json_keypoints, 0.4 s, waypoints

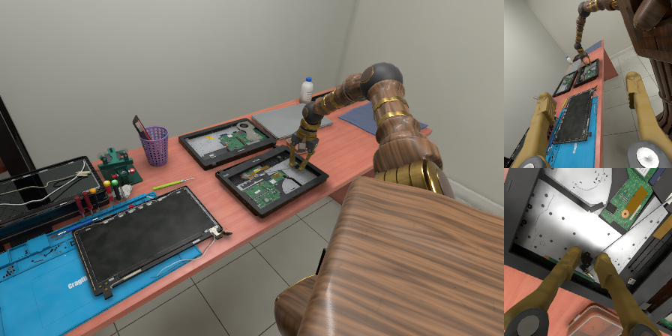R 333 -666 40, 7 11 -99, 99 -13 6, 21. L 426 206 317, -24 -97 -9, -92 26 -31, 100. Camera 140 207 687, 31 -73 -61, -90 -44 6
{"right": {"points": [324.4, -679.2, 158.6, 312.3, -663.0, 38.5, 353.2, -668.2, 40.8]}, "left": {"points": [454.4, 321.8, 327.7, 370.6, 221.1, 298.8, 480.7, 190.4, 335.5]}}

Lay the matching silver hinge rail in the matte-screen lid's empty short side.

{"right": {"points": [324.6, -679.4, 152.6, 312.8, -663.4, 32.5, 353.7, -668.6, 34.9]}, "left": {"points": [454.7, 322.0, 327.8, 371.0, 221.3, 298.7, 481.1, 190.7, 335.5]}}
